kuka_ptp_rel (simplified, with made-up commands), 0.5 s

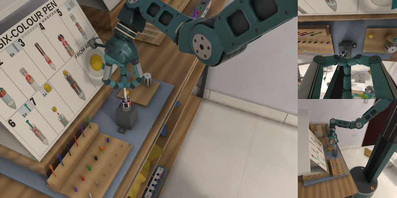R joints 26 29 60 45 -95 96, 499 -107 145, -10 14 -99, -46 -88 -8, 0, tips 0 -8 136, 8 4 136, -7 4 136. Torso joints 834. Base. Camera 146 419 760, 32 -61 -73, -89 -46 0

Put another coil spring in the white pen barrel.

PTP_REL {A1 -0.09, A2 -0.29, A3 0.00, A4 -0.01, A5 0.27, A6 -0.14}
GRIP(0.5)
